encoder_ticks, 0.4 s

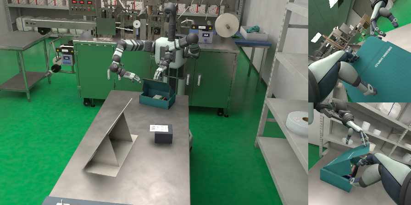R joints 104 29 56 62 24 -78 -92, 513 -117 981, -50 27 -82, 11 96 24, 47, tips 13 13 104, 18 66 106, 3 80 105, -11 96 99. L joints 128 13 67 134 76 34 24, 457 44 1006, 31 -3 -95, -94 13 -31, 81, tips 13 16 100, 17 -91 103, 3 -95 103, -11 -95 100. Torso joints 717. Base. Camera 2385 793 1814, -83 -33 -44, -39 92 3
3228,2382,2687,2751,2322,1159,1005,47,13,13,104,18,66,106,3,80,105,-11,96,99,3501,2199,2814,3573,2918,2430,2322,81,13,16,100,17,-91,103,3,-95,103,-11,-95,100,717,0,0,2048

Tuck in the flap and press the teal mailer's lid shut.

3269,2618,2835,3172,2433,1432,974,45,13,13,104,18,66,105,3,75,105,-10,93,101,3491,2182,2733,3523,2822,2473,2265,81,13,16,100,18,-94,101,3,-95,102,-11,-95,100,717,0,0,2048
